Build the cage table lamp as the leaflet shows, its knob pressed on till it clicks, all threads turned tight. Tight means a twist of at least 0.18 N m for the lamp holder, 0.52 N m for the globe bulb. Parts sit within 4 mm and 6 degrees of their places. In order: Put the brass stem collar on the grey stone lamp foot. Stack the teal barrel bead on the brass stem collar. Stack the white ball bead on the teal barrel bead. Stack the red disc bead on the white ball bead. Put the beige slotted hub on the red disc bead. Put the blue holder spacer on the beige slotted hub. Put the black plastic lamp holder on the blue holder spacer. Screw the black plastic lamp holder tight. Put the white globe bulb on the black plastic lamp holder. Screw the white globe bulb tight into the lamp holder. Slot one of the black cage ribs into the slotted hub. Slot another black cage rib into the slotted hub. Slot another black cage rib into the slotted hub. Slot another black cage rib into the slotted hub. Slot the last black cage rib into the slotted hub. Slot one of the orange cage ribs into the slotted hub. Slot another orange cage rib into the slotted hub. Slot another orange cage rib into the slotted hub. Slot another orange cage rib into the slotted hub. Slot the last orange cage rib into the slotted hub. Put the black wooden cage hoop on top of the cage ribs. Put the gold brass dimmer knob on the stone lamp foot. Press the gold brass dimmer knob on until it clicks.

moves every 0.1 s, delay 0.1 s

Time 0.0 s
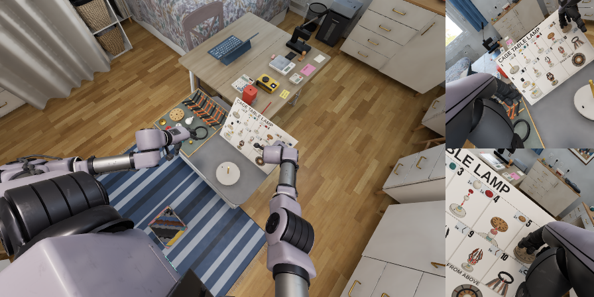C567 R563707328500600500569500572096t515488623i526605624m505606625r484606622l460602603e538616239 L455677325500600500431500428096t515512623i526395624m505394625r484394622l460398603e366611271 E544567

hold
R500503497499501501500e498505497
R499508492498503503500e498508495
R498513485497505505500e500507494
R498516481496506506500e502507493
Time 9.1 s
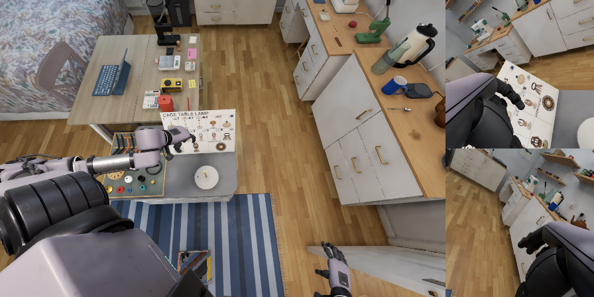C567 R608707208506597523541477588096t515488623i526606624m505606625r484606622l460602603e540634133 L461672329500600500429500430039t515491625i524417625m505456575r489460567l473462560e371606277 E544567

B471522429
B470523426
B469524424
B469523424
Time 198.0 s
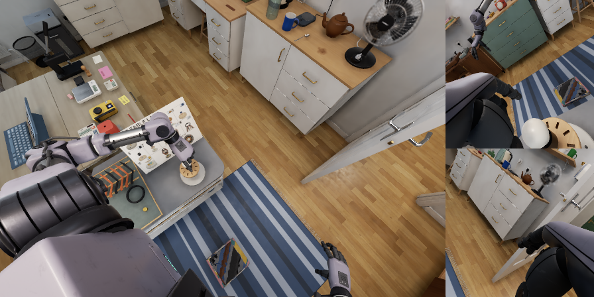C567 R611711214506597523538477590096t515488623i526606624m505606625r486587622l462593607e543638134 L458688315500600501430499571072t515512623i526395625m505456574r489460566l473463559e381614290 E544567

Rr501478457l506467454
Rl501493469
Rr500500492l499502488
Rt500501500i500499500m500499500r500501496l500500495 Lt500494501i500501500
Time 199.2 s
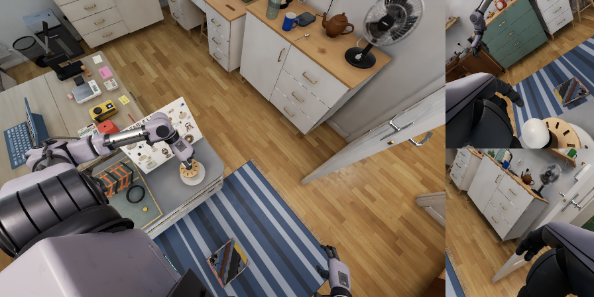C567 R611711214506597523538477590068t515505624i524588626m505588625r489540566l473537559e543638134 L458688315500600501430499571040t515490624i524412626m505456574r489460566l473463559e381614290 E544567

Rt500511500i499489500m500489500 L500500500t500491500i499510500
Rt500510500i499489500m500489500 Lt500493500i499510500
Rt500510500i499489500m500489500 Lt500493500i499511500
Rt500509500i499489500m500489500 Lt500492500i499511500
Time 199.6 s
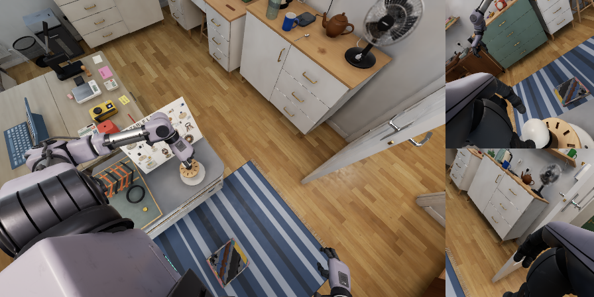C567 R611711214506597523538477590041t515518624i523574626m505574625r489540566l473537559e543638134 L458687315500600501430499571022t515478624i523426626m505456574r489460566l473463559e381614290 E544567

Rt500509500i499494500m500495500 Lt500492500i499506500
Rt500505500i499494500m500495500 Lt500496500i499506500
Rt500503500m500497500 Li500504499
Ri500497499m500499499 Lt501488496i499516495m500500498r500500498l500500499
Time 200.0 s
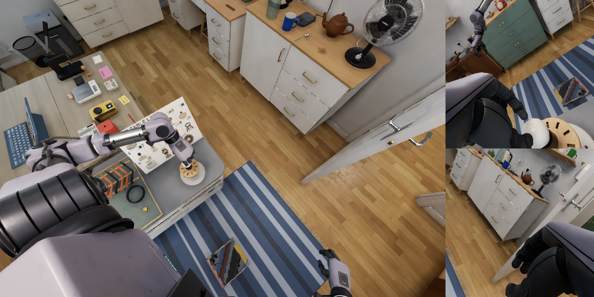C567 R611711214506597523538477590021t515528624i522564626m505565625r489540566l473537559e543638134 L458687315500600501430499571009t515470625i522436626m505456574r489460566l473463559e381614290 E544567

Rt501513496i499493497m500494497r500500498l500500499 Lt500499500i500501500m500500501r500501500l500500501
Rt500502500i500500499m500499500r500500499l500501500 L501500500500499500500t501492498i500508498m500500499r500500499l500500499
Rt500504499i500499500m500498500 L508498505502494500500t500505502i501493502m500500501r500500501l500500501
Rt501511496i500495498m500495498r500500498l500500498 L517495511504487501500
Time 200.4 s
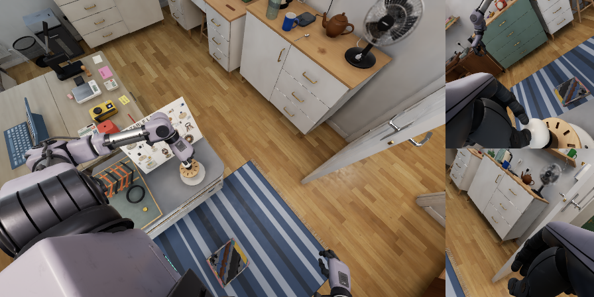C567 R611711214506597523538477590008t516536623i521558624m505560624r489540565l473538559e543638134 L458687316500600501430499571000t515465623i521444625m505456574r489460565l473463559e381614290 E544567

Rt502523491i499489496m500489495r500500497l500500497 L525496517506479502500t499505501
Rt499495502i500504501m500502501r500500501l500499501 L530500521507472501500
L529502520507470500500
Rr500500503 L526503519506471499500
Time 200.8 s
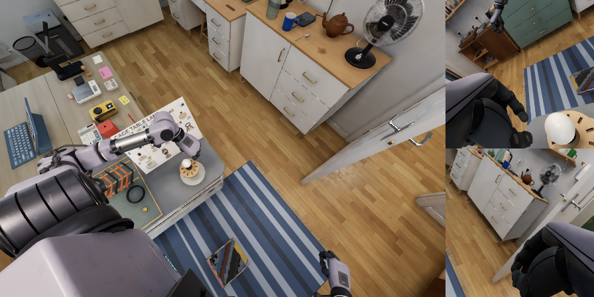C567 R611711214506597523538477590000t516545620i521556623m505554622r489540563l473538557e543638134 L468686323497600508412493547005t515468624i522439625m505456574r489460566l473463560e386622285 E544567

L520503515504477498500
L514503510503483498500
L507501506502490499500
L503501502501496500500
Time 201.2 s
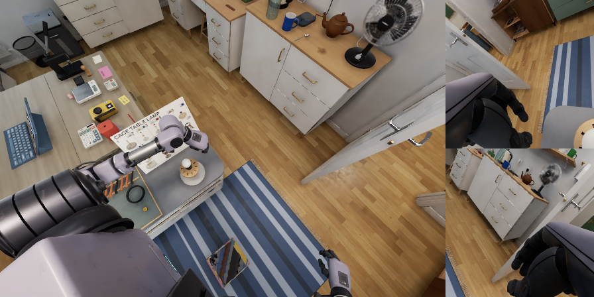C567 R611711214506597523538477590014t515532624i522562625m505561625r489540566l473537560e543638134 L476687329495599512401493514006t515468624i522439625m505456574r489460566l473463560e395634276 E544567

L500500501
hold
hold
B501501504
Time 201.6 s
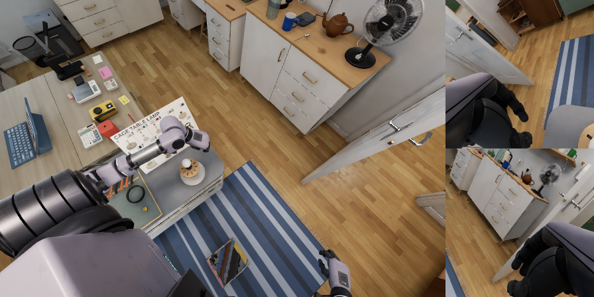C567 R611711214506597523538477590015t515532624i522562625m505561625r489540566l473537560e543638134 L477688330495599512401493510006t515468624i522439625m505456574r489460566l473463560e396635275 E544567

B502503512
B504506521
B506509531
B508511540
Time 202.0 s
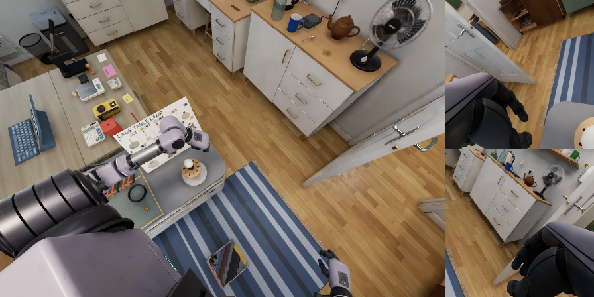C567 R606712213506597523538477590015t515532624i522562625m505561625r489540566l473537560e538639133 L472688329495599512401493510006t515468624i522439625m505456574r489460566l473463560e391636274 E544567

B509514549
B511516557
B512518564
B512519568
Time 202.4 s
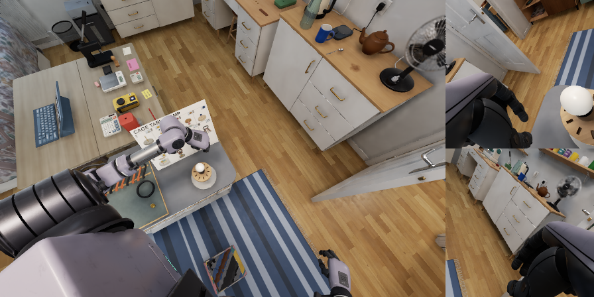C567 R606712212505597523537477590015t515532624i522562625m505561625r489540566l473537560e539639132 L471689327495599512401493509006t515468624i522439625m505456574r489460566l473463560e391636272 E544567

R500500499 B513522575
B514522577
B515523581
B515523582
